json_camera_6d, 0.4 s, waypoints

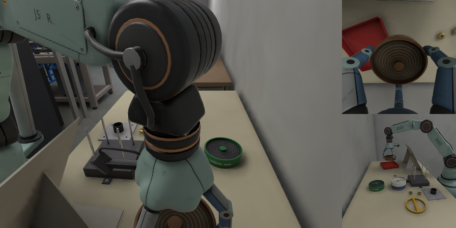R 7 164 283, 3 88 48, 61 -40 69, 113, tips 0 -65 148, 56 31 147, -56 31 148. Base. Camera 431, -5 -88 -47
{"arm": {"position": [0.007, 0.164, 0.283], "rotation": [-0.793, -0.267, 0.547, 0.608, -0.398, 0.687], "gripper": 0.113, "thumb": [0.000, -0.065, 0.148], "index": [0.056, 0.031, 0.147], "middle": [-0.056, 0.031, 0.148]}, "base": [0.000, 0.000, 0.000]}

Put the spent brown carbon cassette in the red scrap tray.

{"arm": {"position": [0.001, 0.241, 0.203], "rotation": [-0.791, -0.259, 0.554, 0.611, -0.389, 0.690], "gripper": 0.098, "thumb": [0.000, -0.046, 0.149], "index": [0.026, 0.016, 0.146], "middle": [-0.026, 0.016, 0.146]}, "base": [0.000, 0.000, 0.000]}
